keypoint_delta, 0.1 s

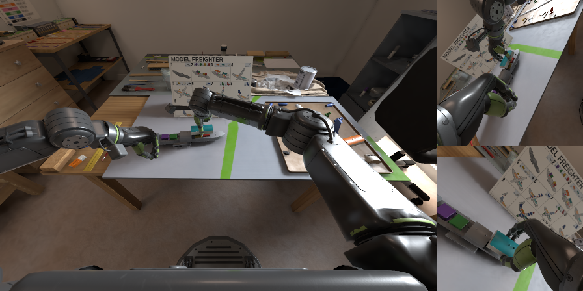R -77 445 484, 1 100 -2, -14 2 99, 40, tips 16 19 124, 24 74 125, 6 74 125, -10 43 56, -22 42 51. L -221 393 295, 1 100 0, -54 1 -84, 0, tips 15 -41 124, 24 -49 125, 6 -50 125, -10 -41 61, -21 -40 55. Base. Head 0 49. Camera 535, 0 76 65, 100 0 0

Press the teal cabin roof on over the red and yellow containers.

R500500500498500514502499485t500520496i499490498m500491497r500500500l500500500 L500500500t500496499i499502499m500502499r500500500l500501500 B500500500
